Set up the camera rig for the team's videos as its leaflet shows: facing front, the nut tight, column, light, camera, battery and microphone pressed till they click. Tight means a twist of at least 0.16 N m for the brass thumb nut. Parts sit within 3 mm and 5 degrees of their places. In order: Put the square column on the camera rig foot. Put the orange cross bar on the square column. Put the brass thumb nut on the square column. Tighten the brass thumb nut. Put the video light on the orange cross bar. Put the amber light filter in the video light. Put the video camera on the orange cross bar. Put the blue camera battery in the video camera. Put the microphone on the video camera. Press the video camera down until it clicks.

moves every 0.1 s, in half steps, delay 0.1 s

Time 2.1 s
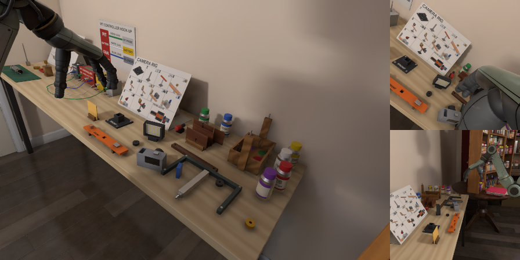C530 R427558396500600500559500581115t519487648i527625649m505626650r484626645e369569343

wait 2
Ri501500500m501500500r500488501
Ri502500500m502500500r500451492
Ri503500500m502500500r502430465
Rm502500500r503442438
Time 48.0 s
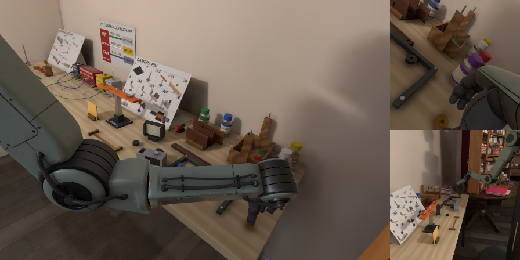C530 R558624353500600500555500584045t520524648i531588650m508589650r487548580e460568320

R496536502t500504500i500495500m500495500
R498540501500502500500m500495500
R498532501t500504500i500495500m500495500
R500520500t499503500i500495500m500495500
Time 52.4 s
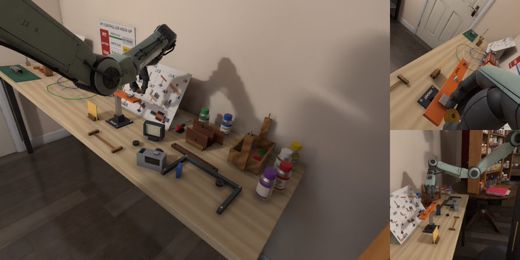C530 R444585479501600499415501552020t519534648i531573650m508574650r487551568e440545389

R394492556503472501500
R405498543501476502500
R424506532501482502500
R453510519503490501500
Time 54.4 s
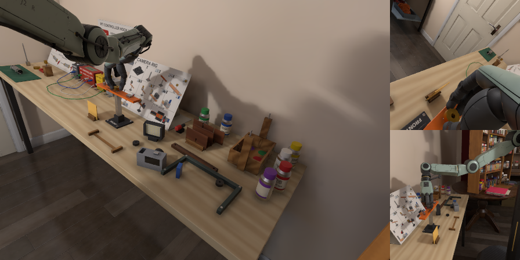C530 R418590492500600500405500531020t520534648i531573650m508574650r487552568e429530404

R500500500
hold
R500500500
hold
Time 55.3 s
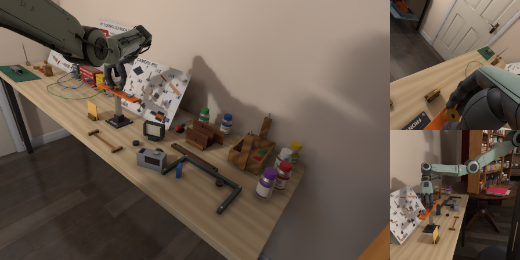C530 R418590492500600500407500536020t520534648i531573650m508574650r487552568e428533402

R500502500502546499500
R500502500500556500500
R500502500500566500500
R500502500500572500500
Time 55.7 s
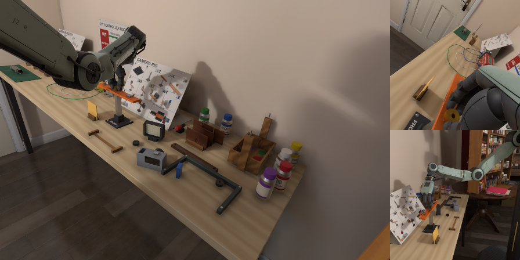C530 R418590492500600500427500568020t520534648i531573650m508574650r487552568e425547392

R500502500500572500500
R500502500500570500500
R500502500502570499500
R498502501501568497500
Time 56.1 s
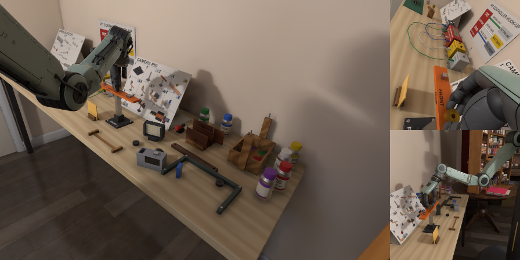C530 R418590492499600500472500596020t520534648i531573650m508574650r487552568e418557383

R498502501499568498500
R498502501499570498500
R498502501499570498500
R498502501499568498500
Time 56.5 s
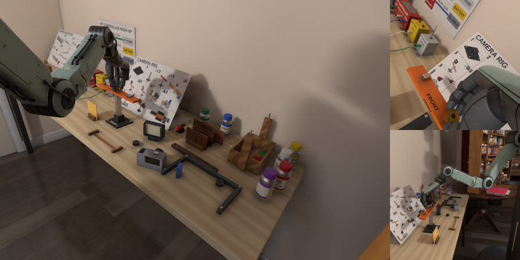C530 R418590492500600501525500597020t519534648i531573650m508574650r487552568e411560380

R498502501499570498500
R499502503499572498500
R499502503499574498500
R498502501497574499500
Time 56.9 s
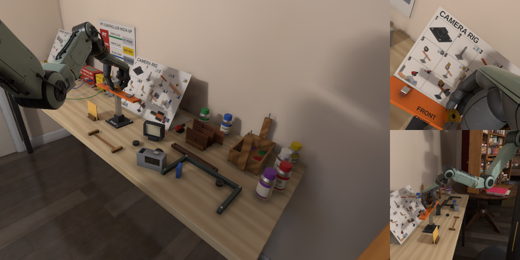C530 R418590492500600501571500570020t519534648i531572650m508574650r487552568e404557384

R498502501497572499500
R499502503497566499500
R498500501497552499500
R498500501497542499500t505516496
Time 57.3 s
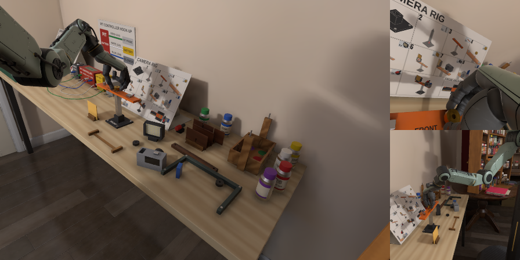C530 R418590492500600501597500524020t518534648i531572650m508574650r487552568e399545395

R499502503498538501500
R499502503498538501500
R498502501498532501500t503509498i499497499m500495498
Rt500501500i500499500m500499500
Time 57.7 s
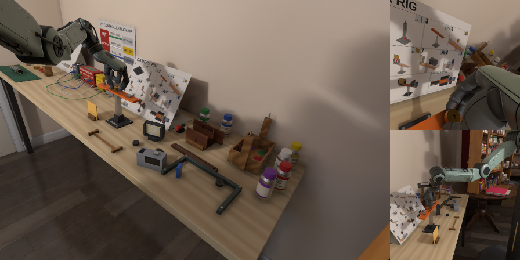C530 R418590492500600501600500497020t519534648i531572650m508574650r487552568e397532404

R499502503498504501500t499499500i500501500m500501500
R498500501
Rt500499500i500501500
Rt500499500i500501500m500500499
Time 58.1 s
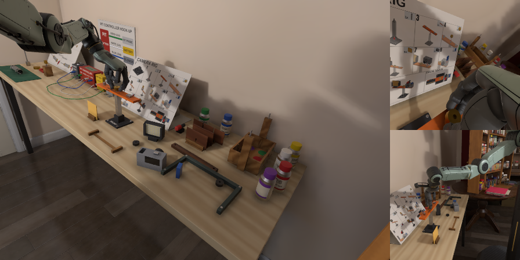C530 R418590492500600500599500485023t518533649i531573650m508576651r487552568e397527407

Rt500496500i500504500m500504500
Rt501495500i500508500m500508499r500498505
Rt501497500i500508500r500499506
Rt501500500m500503500r500499506
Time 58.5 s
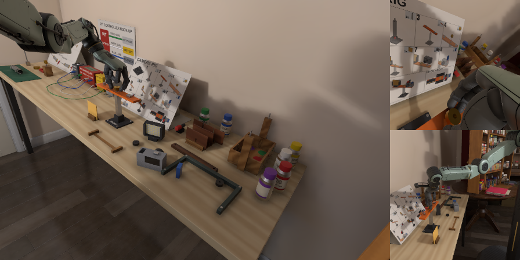C530 R418590492500600500599500486033t519528649i531579650m508582650r487550570e397527407

Rm500499500r500499506
R502496499r500498505
R505494497r500499504
R514496497
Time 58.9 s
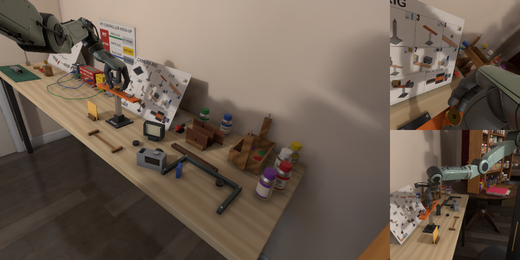C530 R418590492500600500599500486035t519529648i531583650m508583650r487549578e397527407

R519498501
R518500513r500500501
R521500518502500499500t501504500
R526498515t501506500
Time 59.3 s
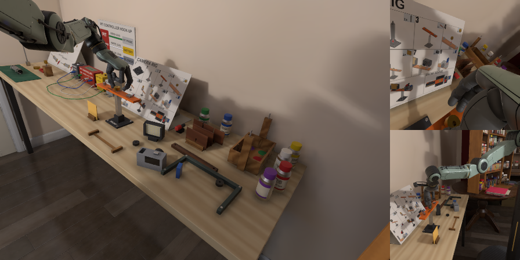C530 R421590493500600500599500486039t518524649i531583650m508583650r487549579e399526408

R532500505t502508499
R533500493t501509499
R529500482t499510498
R520502473t496508498
